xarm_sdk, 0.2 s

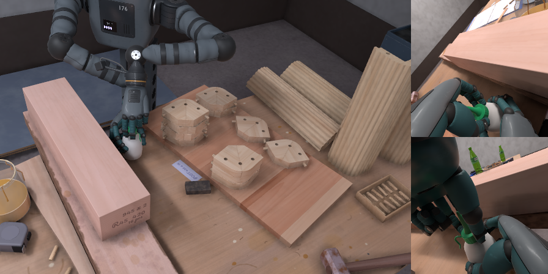R 464 178 49, 59 63 -51, 73 -69 0, 48, tips 18 14 124, 25 74 125, 8 79 124, -10 44 56, -22 42 51. L 457 169 102, 0 1 -100, -96 -27 0, 22, tips 16 -27 124, 24 -62 125, 5 -65 125, -10 -42 56, -22 -41 51. Camera 1313 502 921, -74 -9 -67, -21 97 10
right.set_servo_cartesian([463.8, 177.6, 49.1, 179.8, -59.5, 46.9])
right.set_gripper_position(423)
right.move_thumb(17.6, 13.7, 123.9)
right.move_index(25.3, 73.9, 125.1)
right.move_middle(8.4, 79.0, 124.4)
right.move_ring(-10.2, 43.9, 56.3)
right.move_little(-22.0, 42.3, 50.8)
left.set_servo_cartesian([457.3, 169.1, 102.3, 180.0, 0.4, -74.2])
left.set_gripper_position(197)
left.move_thumb(16.0, -26.5, 123.7)
left.move_index(24.1, -62.4, 124.7)
left.move_middle(5.2, -65.2, 124.7)
left.move_ring(-10.3, -42.3, 56.2)
left.move_little(-21.6, -41.3, 51.1)

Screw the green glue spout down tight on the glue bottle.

right.set_servo_cartesian([461.8, 177.1, 40.7, 180.4, -59.0, 46.7])
right.set_gripper_position(293)
right.move_thumb(9.1, 45.9, 115.3)
right.move_index(22.6, 59.8, 122.0)
right.move_middle(6.4, 63.5, 120.6)
right.move_ring(-10.3, 43.5, 55.6)
right.move_little(-21.6, 42.2, 50.8)
left.set_servo_cartesian([457.8, 170.5, 102.8, 179.8, 0.2, -80.5])
left.set_gripper_position(68)
left.move_thumb(16.9, -55.3, 112.8)
left.move_index(21.6, -49.2, 120.1)
left.move_middle(5.2, -51.8, 119.4)
left.move_ring(-10.6, -42.6, 55.9)
left.move_little(-21.1, -40.8, 51.4)
